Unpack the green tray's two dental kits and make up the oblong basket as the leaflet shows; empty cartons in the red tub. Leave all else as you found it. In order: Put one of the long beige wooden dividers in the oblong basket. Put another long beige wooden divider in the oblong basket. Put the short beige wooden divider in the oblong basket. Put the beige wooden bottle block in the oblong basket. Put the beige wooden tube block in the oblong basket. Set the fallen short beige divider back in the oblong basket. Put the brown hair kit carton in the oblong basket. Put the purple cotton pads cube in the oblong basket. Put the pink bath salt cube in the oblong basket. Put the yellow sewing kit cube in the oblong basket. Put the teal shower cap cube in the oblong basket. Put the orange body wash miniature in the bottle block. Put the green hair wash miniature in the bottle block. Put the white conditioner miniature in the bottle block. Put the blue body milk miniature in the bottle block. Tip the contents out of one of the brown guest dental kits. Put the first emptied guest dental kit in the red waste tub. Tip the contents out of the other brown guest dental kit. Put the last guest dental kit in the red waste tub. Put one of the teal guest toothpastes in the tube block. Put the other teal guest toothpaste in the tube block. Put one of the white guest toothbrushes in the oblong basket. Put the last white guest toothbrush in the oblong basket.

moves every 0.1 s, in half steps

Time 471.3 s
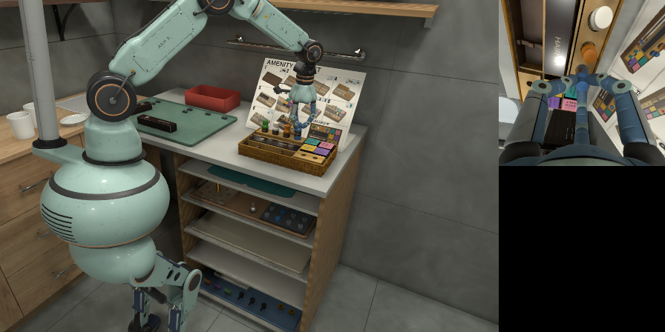C530 R546615527499600502569500573016t500484647i515509647m487508647e475513497

R500510500
R500508500
R500508500t500505498i494496497m505496498
R500508500t500504498i495496497m504497498
R500508500
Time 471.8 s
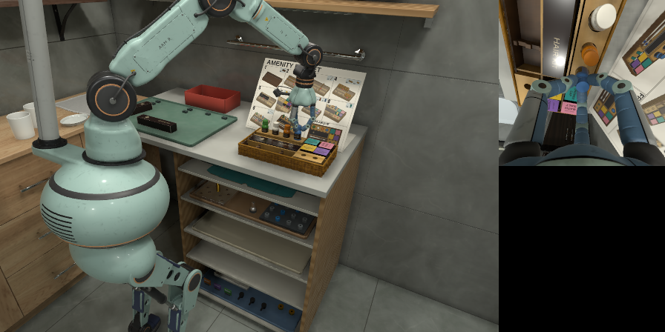C530 R546617527498600502569500573016t500484647i515509647m487508647e476514497

R500508500
R500508500i495497498
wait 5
Rt500502499i497498499m502499499
Rt500499500i499500500m501500500
Rt500498500i502501500m498501500
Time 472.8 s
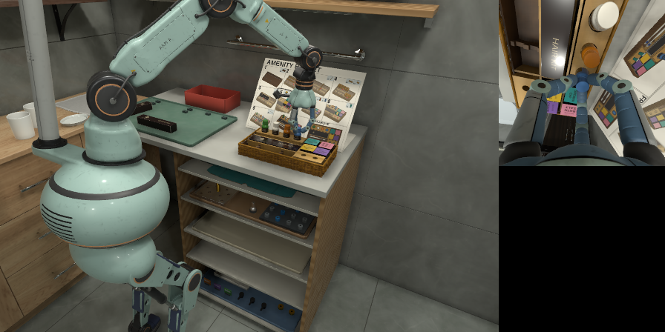C530 R546619527499600502569500573018t500483647i516509647m486508647e476515497

Rt500496500i504502500m496502500
Rt500494500i506503500m493504500
Ri503502500m494503500
Rm497502500
hold
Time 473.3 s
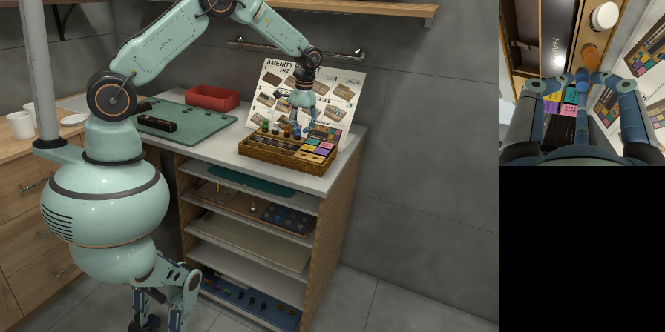C530 R546619527499600502569500573031t500477647i520512647m480512647e476515497

hold
hold
R489478506t500489500i509505500m490505500
R474458514t500482500i516509500m484509500
R445462532500496500500
R416478550
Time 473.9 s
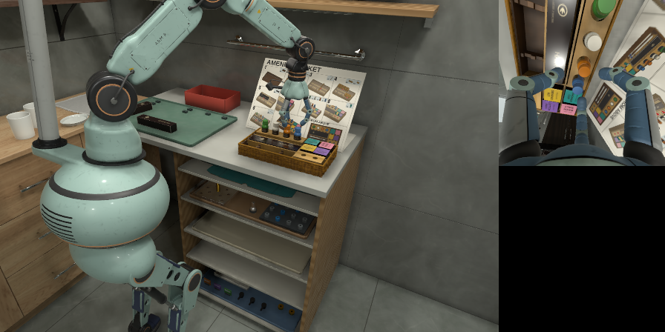C530 R537612532499600502567500574063t500460647i534520647m466520647e471509498

R398488560498494500500m497502499
R392496561500494500500
R388500560500494500500
R384502558500494502500
R385504554500494502500
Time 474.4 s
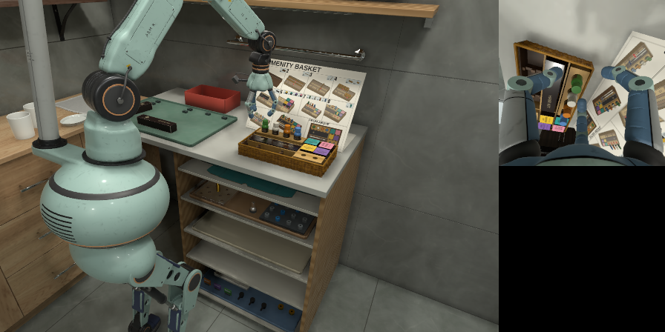C530 R507612548499600501563500577067t500459647i536521647m464521646e454499503

R383506553500494502500
R385506550500494500500
R382506547500494500500
R380508543500494502500
R381510539500494502500
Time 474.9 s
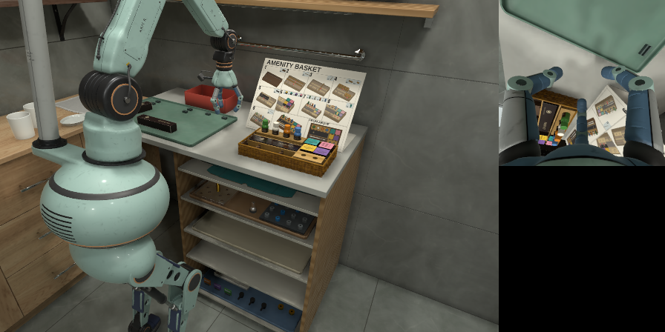C530 R474614561500600500559500581067t500459647i536521647m464521646e439494506

R380510535500494502500
R376510532502494502500
R374512530502494502500
R379510527500494502500
R377510524500494502500
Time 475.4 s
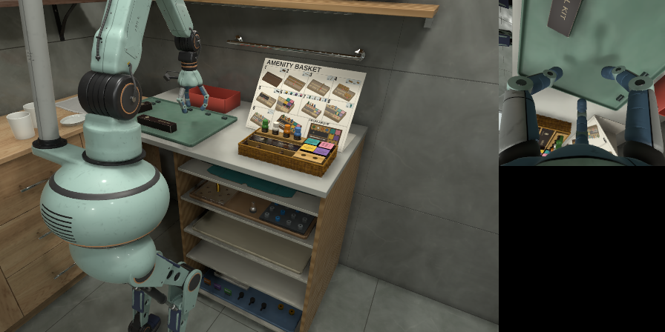C530 R440616569500600500554500584067t500459647i536521647m464521646e427492509

R379510523500496500500
R388510520500496500500
R394510517500494502500
R401510516
R413508513500496502500
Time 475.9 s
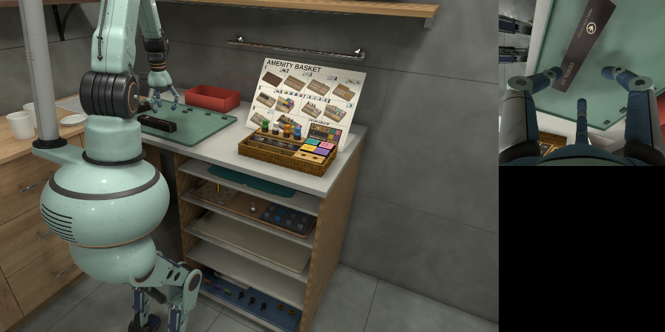C530 R411619574501600500551500586067t500459647i536521647m464521646e416493514

R430506510
R450504507502498502500
R475502504
hold
hold
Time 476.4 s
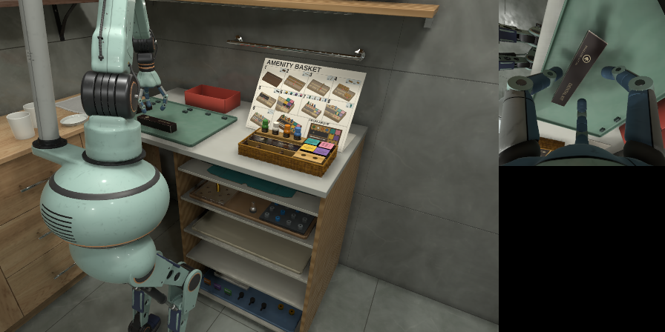C530 R401620575500600500549500587067t500459647i536521647m464521646e412494516

hold
hold
R500518500
R500536502
R500548502
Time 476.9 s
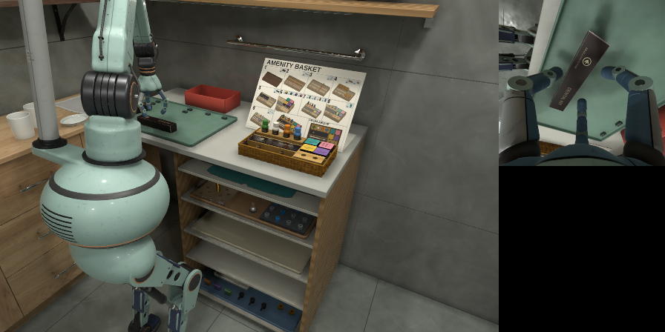C530 R402625576500600500549500587067t500459647i536521647m464521646e412496518

R500550502
R500542500
R500530500
R500516500
hold
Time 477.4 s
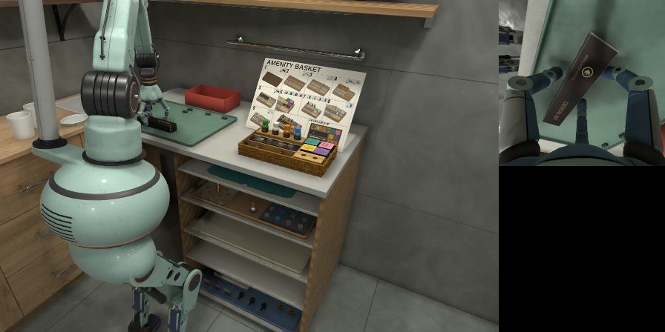C530 R402633576500600500549500587067t500459647i536521647m464521646e411501525

hold
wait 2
Rt500512500i489494500m510494500
hold
Rt500513500i489494500m510494500
Rt500503499i497498499m502499499
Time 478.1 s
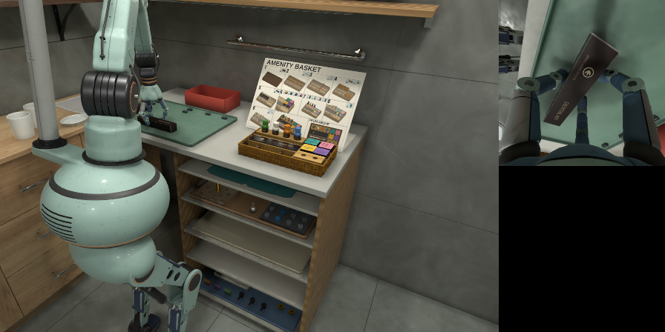C530 R402633576500600500549500587049t500467648i528517647m472517647e411501524

Rt500506497i495495497m505496497
Rt500510496i491492495m509492496
hold
Rt500513496i492492497m508492497
Ri496493498m505492498
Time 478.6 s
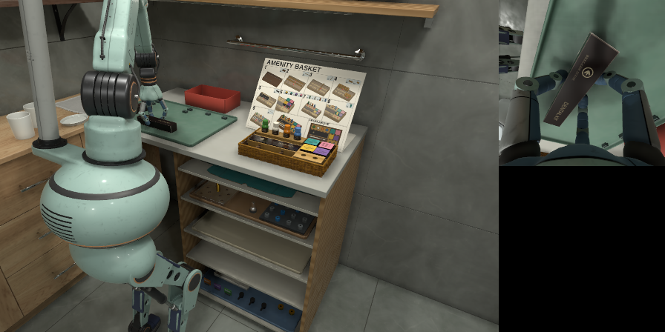C530 R402633576500600500549500587042t500468647i522515645m477516645e411501525

Rt500512496i497492498m504492498
hold
R500494500500496500500
R502484498498486500500i498491499m503491498
R503480496498468500500
R503480496498448502500
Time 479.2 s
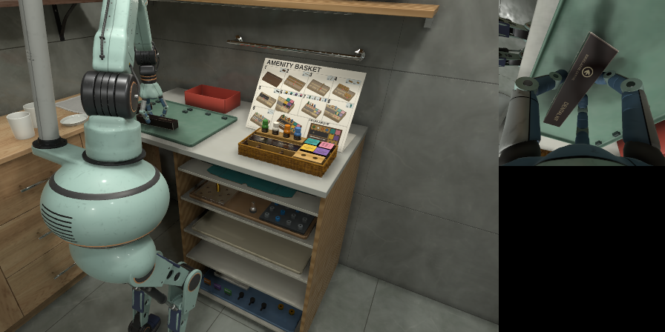C530 R402631575500600500538500592042t500467647i523514646m477515645e412500523

R503486494497430504500
R503494492497418504500i498492498m502491498
R503498492497418504500
R503500494497422504500i499492498m501490498
R503502494499428504500
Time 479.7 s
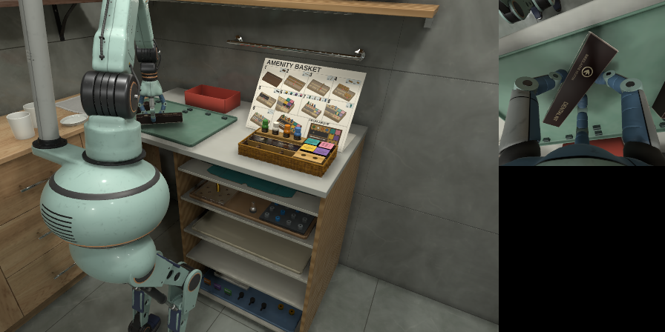C530 R403629573498600497468503595042t500467647i523514646m477514645e413499522

R503502494499432504500
R503500494499436504500
R503500494499438504500
R501500494499446504500
R501502496500458502500
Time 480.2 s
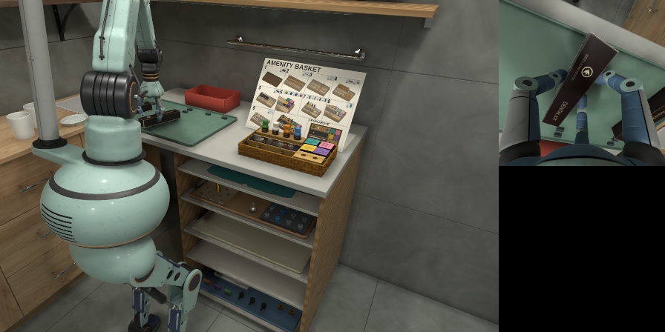C530 R403629572497600495420500560042t500467647i522514645m477514645e413499521

R500502498500474500500
hold
hold
R500500500500500500500
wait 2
R504500501498500500500
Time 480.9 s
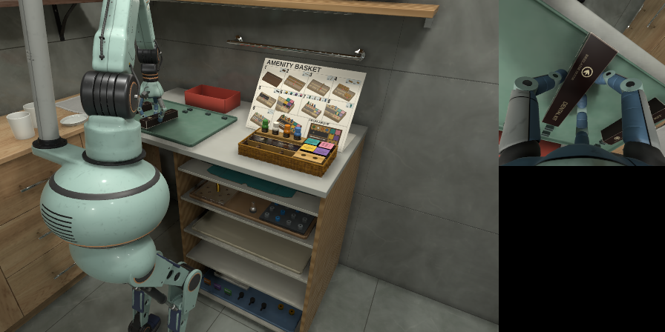C530 R403629572497600494413501550042t500467647i522514645m477514645e413499522

R508502501496498501500
R508506503496498501500t500514496i500491499m501492499
R504508503
R500510500
R500510500t500513496i492495496m508495496
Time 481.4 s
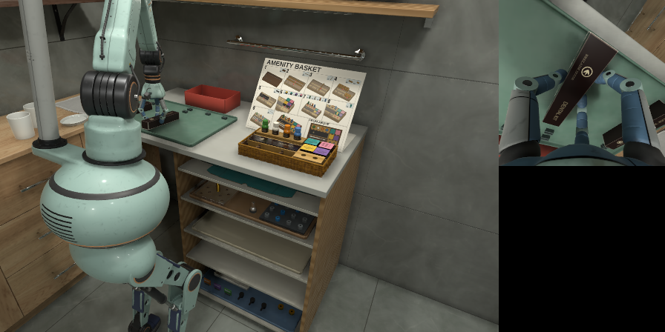C530 R404631572497600492413501549042t500467647i523514646m477514646e414500524

R500510500
R500510500
R500510500i496492497m504493498
R500498500
hold
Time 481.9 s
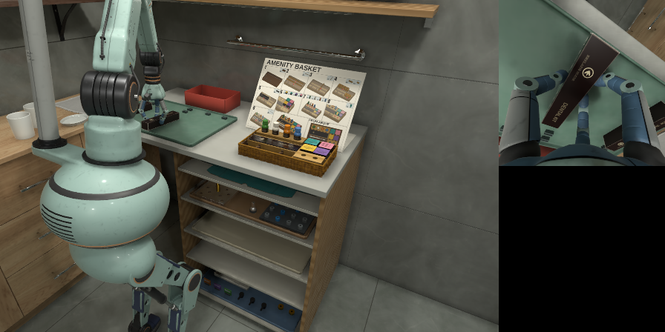C530 R405632572497600492413501549038t500468646i519515644m480515644e414501524

Rm502492499
Ri498491499
hold
hold
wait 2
R500502498i499491497m501492498
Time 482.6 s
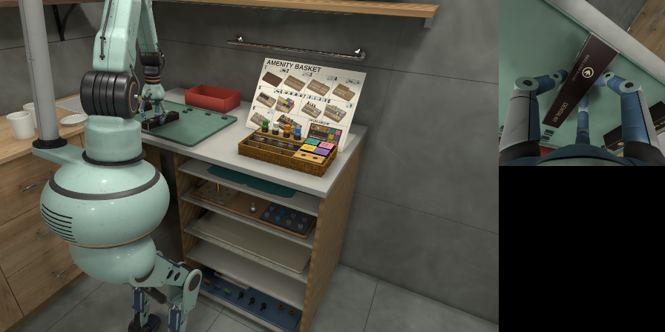C530 R404632572497600492413501549038t500468646i519515645m480515645e414501524

hold
hold
R500502500
Ri499490499m500491499
hold
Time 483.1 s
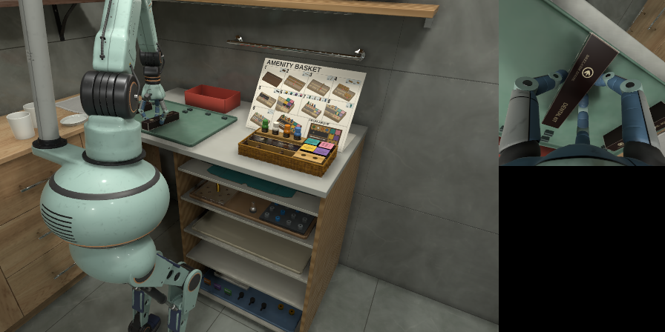C530 R404632572497600492413501549039t500468646i520515645m480515644e414501524

hold
R500498500
R500494500
Ri500490498m499492498
hold
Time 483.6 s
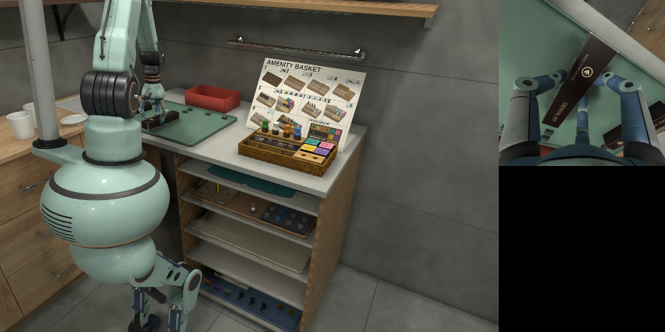C530 R404631572497600492413501549039t500467647i520514645m480514644e414501524

R500502500
R500504500
R500506500
hold
R500504500
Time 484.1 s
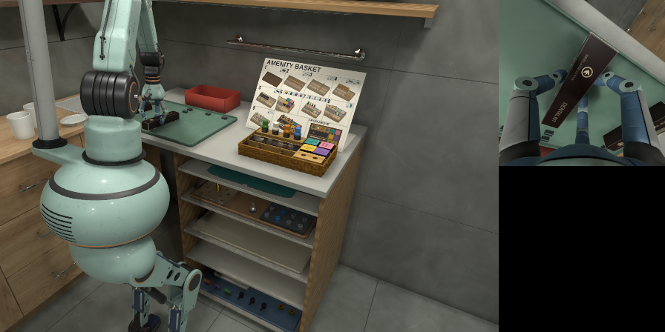C530 R404632572497600492413501549039t500467647i520514645m480514644e414501524

hold
Ri501491498m498492499
hold
hold
hold
R500502500
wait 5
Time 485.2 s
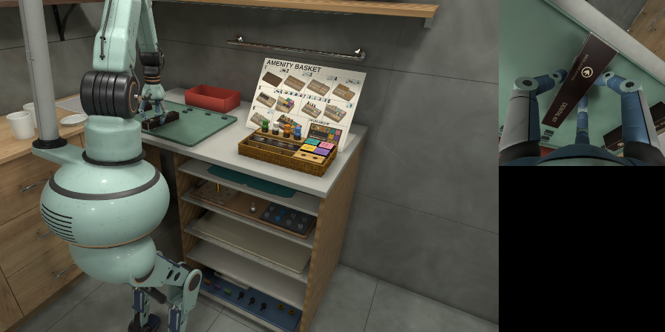C530 R404632572497600492413501549039t500467647i520514644m479514644e414501524

R500498500
R500496500
R500496500
hold
R500502500
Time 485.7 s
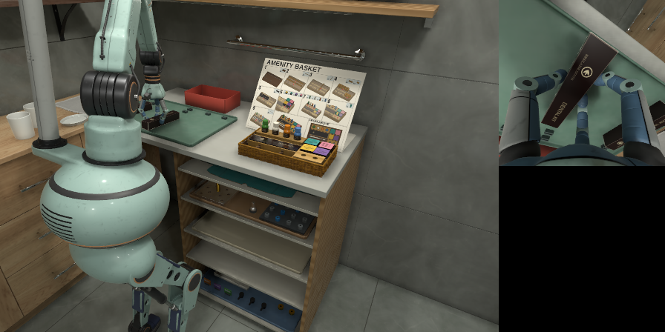C530 R404631572497600492413501549039t500467647i520514644m479514644e414501524

R500506500
R500506500
R500504500
hold
hold
hold
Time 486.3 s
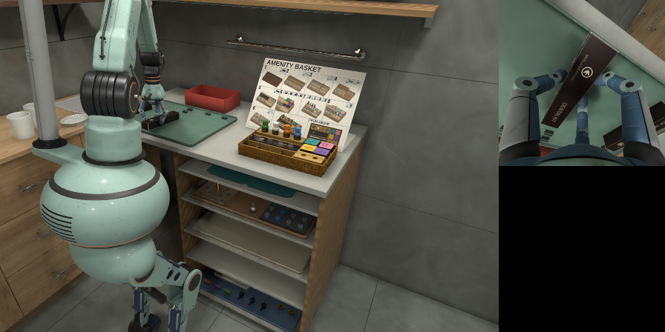C530 R404632572497600492413501549039t500467647i520514644m479514644e414501524

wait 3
R502502500
hold
hold
R500502500
hold
hold
R500498500
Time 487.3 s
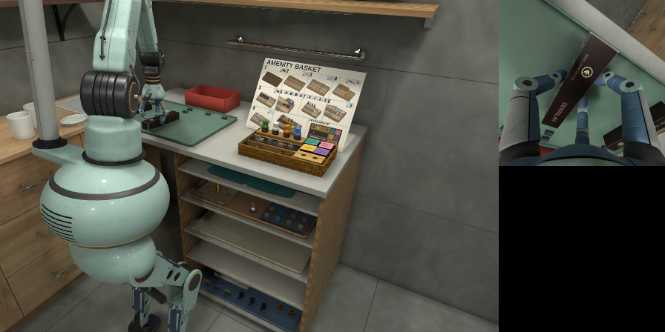C530 R405632572497600492413501549039t500467647i520514644m479514644e414501524

R500496500
hold
hold
R500502500
R500504500
R500504500
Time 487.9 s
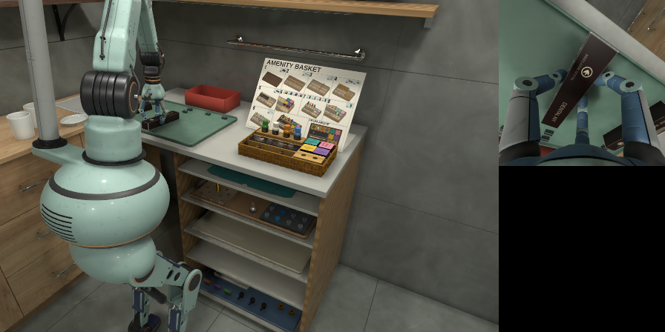C530 R405632572497600492413501549039t500467647i520514644m479514644e414501524

R500504500
hold
R502504500
hold
Rt500514495i501491499m498493500
hold
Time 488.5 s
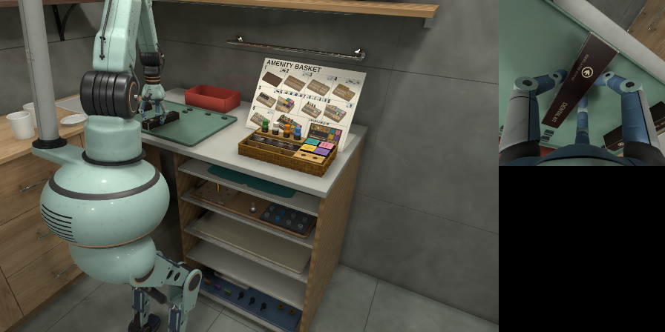C530 R405632572497600492413501549039t500467646i520514644m479514644e414501524

hold
R500502500
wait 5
R500498500
R500496500
R500496500
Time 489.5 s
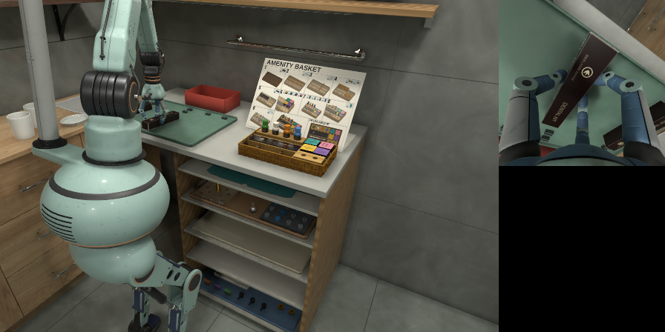C530 R405632572497600492413501549039t500467646i520514644m479514645e414501524

hold
R502502500
R502504500
R500506500
hold
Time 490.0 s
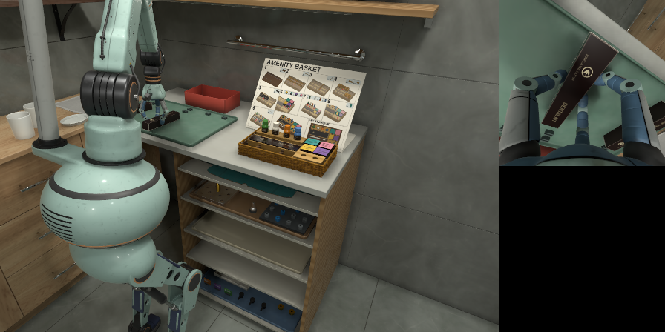C530 R405632572497600492413501549039t500467646i520514645m479514645e414501524

R500502500
hold
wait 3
R500504500
R500502500
hold
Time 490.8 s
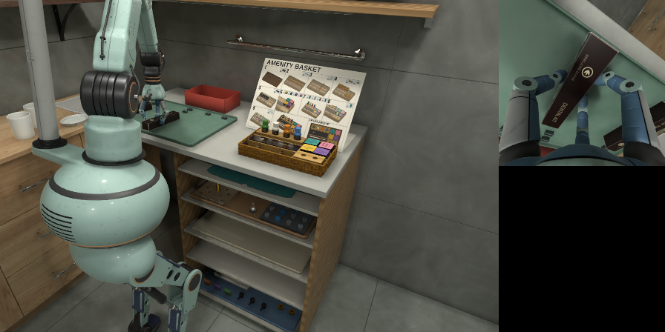C530 R405632572497600492413501549039t500467646i520514645m479514644e414501525

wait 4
R498504500
R498502498
hold
hold
R498504498
hold
R500502500
hold
R502502502
hold
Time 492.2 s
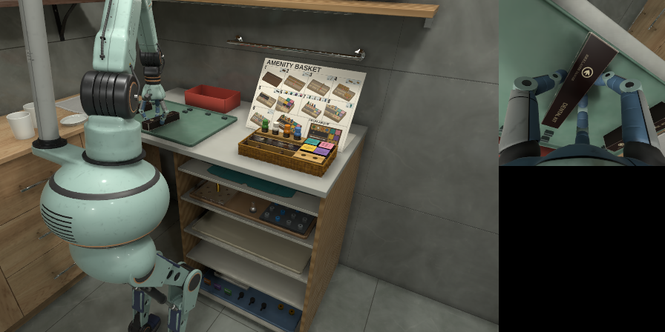C530 R405632572497600492413501549039t500467646i520514645m479514645e414501525

R502502502
R501502504
R501504504
R503502507
R505502507
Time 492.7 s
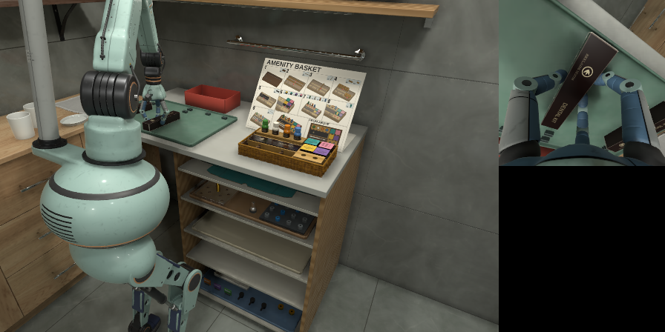C530 R405633573497600492413501549039t500467646i520514645m480514644e414502525

R505500507
R503502508
R503502508
R505502507
R505502507
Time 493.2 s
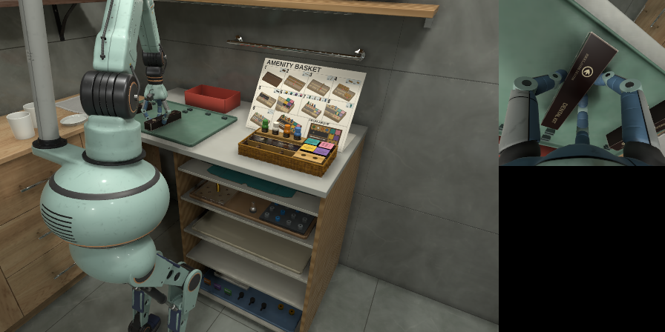C530 R406633575497600492413501549039t500467646i520514645m480514644e414503526

R503502507
R501502504
hold
hold
R499476496498498502500
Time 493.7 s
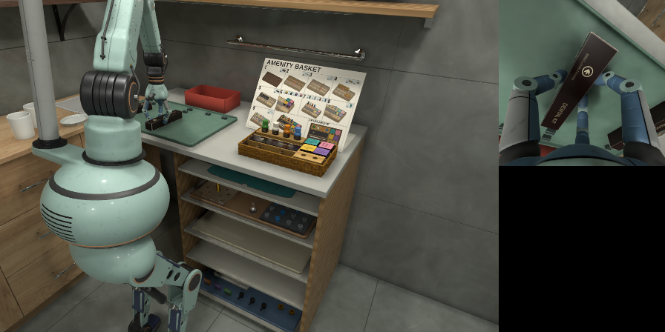C530 R407633576497600492413501549039t500467646i520514645m480514644e414503527

R498458490496498501500
R493474477493500503500
R492502473493500503500
R494508483
R499504494
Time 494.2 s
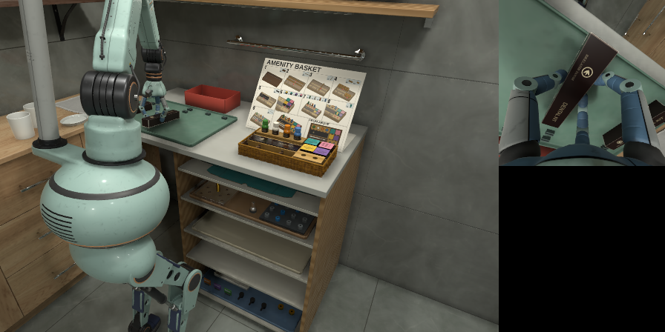C530 R405629571495599488413502548039t500467646i520514645m479514645e414500523

hold
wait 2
R498502500
R496506497502500500500
R498510498504500499500
R500510498
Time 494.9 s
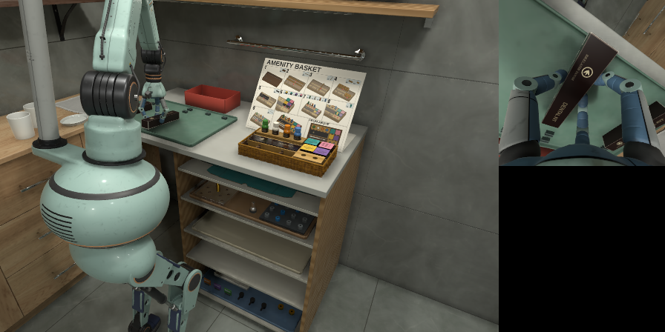C530 R405630571496599490413501549039t500467646i520514645m479514645e414500523

R500510498
R500510500
R500510500
R500510500
R500500500
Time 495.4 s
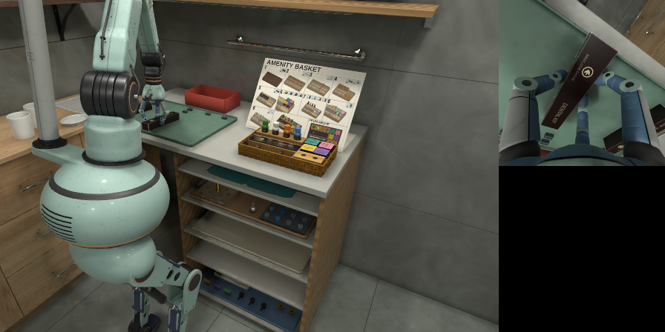C530 R405632570496599490413501549039t500467646i520514645m480514644e414501524

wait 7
R500502500
hold
hold
hold
hold
hold
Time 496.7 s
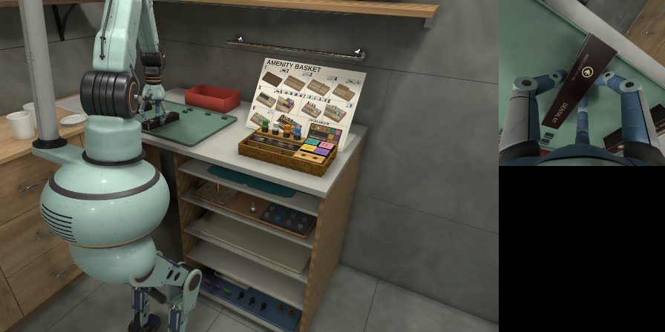C530 R405632570496599490413501549039t500467646i520514645m479514644e414501524

R500498500
R500496500
R501496504
R505498507
R503502505
